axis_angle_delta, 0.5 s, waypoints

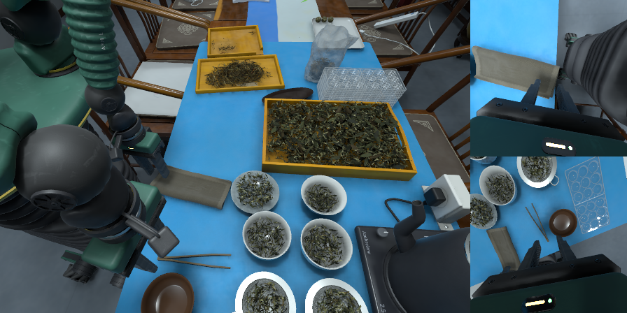R 469 -146 929, 0 -1 -100, -1 -100 1, 40. L 315 77 792, 12 -1 -99, -99 2 -12, 40. Base. Camera 650 -217 1358, -19 57 -80, 96 27 -4

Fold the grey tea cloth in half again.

right position: 0.0 0.0 0.0
left position: 0.1 -0.4 -2.5; rotation: 0.02 0.06 1.00 1.0
base: 0.0 0.0 0.0
